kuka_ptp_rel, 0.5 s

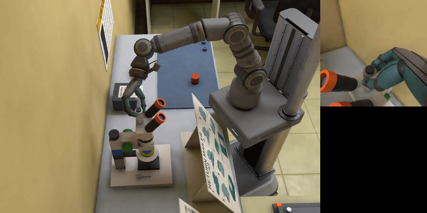R joints 9 18 -7 86 57 60 -28, 562 30 365, -5 65 -76, 100 8 0, 21, tips 14 22 104, 18 55 105, 3 55 106. Torso joints 575. Base. Camera 792 702 1225, -27 -59 -76, -89 45 -3

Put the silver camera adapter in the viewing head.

PTP_REL {A1 0.03, A2 0.20, A3 0.01, A4 -0.19, A5 0.03, A6 0.01, A7 -0.02}
GRIP(34.2)
SET_thumb({thumb_x -1.1, thumb_y -20.4, thumb_z 3.4})
SET_index({index_x 0.9, index_y 15.9, index_z 2.3})
SET_middle({middle_x -0.2, middle_y 15.0, middle_z 2.1})
